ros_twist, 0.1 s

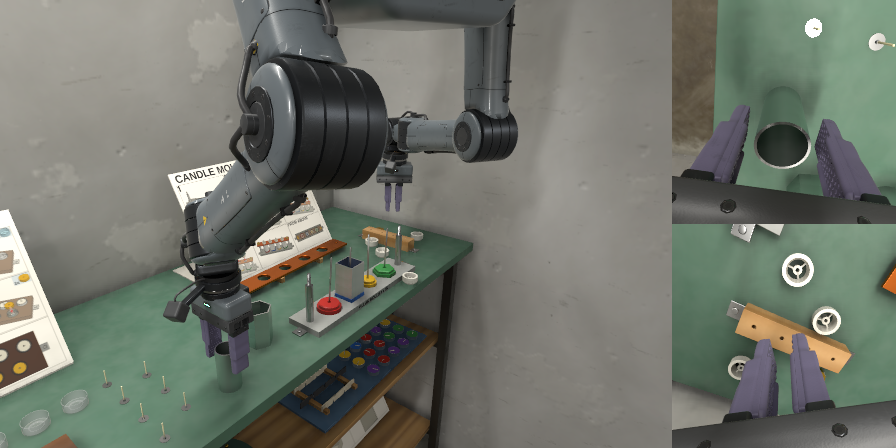R 322 -357 132, 0 0 -100, 71 71 0, 16. L 117 272 61, 0 0 -100, 98 18 0, 57. Base. Camera -459 534 521, 71 -61 -35, -66 -75 0

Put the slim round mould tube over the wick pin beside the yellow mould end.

right_twist: {linear: {x: 0.000, y: 0.000, z: 0.000}, angular: {x: 0.00, y: 0.00, z: 0.00}}
right_gripper: {position: 0.016}
left_twist: {linear: {x: 0.000, y: 0.000, z: 0.000}, angular: {x: 0.00, y: 0.00, z: 0.00}}
left_gripper: {position: 0.034}
cmd_vel: {linear: {x: 0.000, y: 0.000}, angular: {z: 0.00}}
